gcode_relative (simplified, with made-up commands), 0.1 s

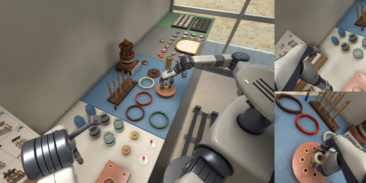R 519 -196 60, -4 3 -100, 78 63 -1, 28, tips 15 23 124, 24 66 126, 6 65 125, -10 43 56, -22 42 51. L 411 471 329, 0 0 -100, -100 0 0, 96, tips 15 12 123, 21 -106 124, 4 -106 125, -13 -107 122, -28 -104 102. Base. Camera 122 426 792, 51 -44 -74, -68 -73 -3

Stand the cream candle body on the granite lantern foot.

T1 G91 G1 X0.1 Y-0.1 Z-2.7 A0.0 B0.0 C0.0 S13.2
